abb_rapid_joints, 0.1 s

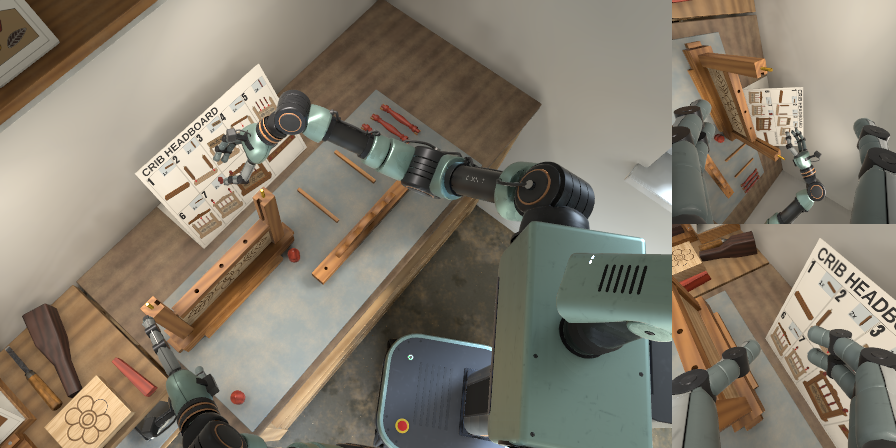R joints 34 24 78 45 -72 57, 717 -334 299, 66 32 -68, 46 -89 3, 44, tips 0 -31 146, 12 30 147, -12 30 147. L joints 44 1 101 37 -98 156, 661 105 486, 57 -58 -57, 41 -41 82, 126, tips 0 75 145, 12 -74 147, -12 -74 147. Torso joints 881. Base. Camera 368 185 1415, 6 -36 -93, -99 -17 0
T_ROB_R: MoveAbsJ [34.1,24.0,77.6,45.1,-71.6,57.2], vmax, fine, tool0;
T_ROB_R: g_MoveTo 43.6;
T_ROB_R: Set_thumb [0.0,-30.8,145.7];
T_ROB_R: Set_index [11.5,29.7,147.1];
T_ROB_R: Set_middle [-11.5,30.0,146.8];
T_ROB_L: MoveAbsJ [44.3,1.0,100.5,37.1,-97.7,155.8], vmax, fine, tool0;
T_ROB_L: g_MoveTo 126.1;
T_ROB_L: Set_thumb [0.0,75.2,145.5];
T_ROB_L: Set_index [11.5,-74.1,146.6];
T_ROB_L: Set_middle [-11.5,-74.2,146.6];
Set_torso [881.2];
Set_base [0.0,0.0,0.0];

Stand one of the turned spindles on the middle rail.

T_ROB_R: MoveAbsJ [29.6,31.1,78.1,53.8,-63.2,58.3], vmax, fine, tool0;
T_ROB_R: g_MoveTo 43.3;
T_ROB_R: Set_thumb [0.0,-30.9,145.6];
T_ROB_R: Set_index [11.5,30.1,146.6];
T_ROB_R: Set_middle [-11.5,30.4,146.8];
T_ROB_L: MoveAbsJ [44.3,1.0,100.4,37.1,-97.6,155.7], vmax, fine, tool0;
T_ROB_L: Set_thumb [0.0,75.1,145.5];
T_ROB_L: Set_index [11.5,-74.1,146.7];
T_ROB_L: Set_middle [-11.5,-74.1,146.7];
Set_base [-0.1,-0.1,0.0];
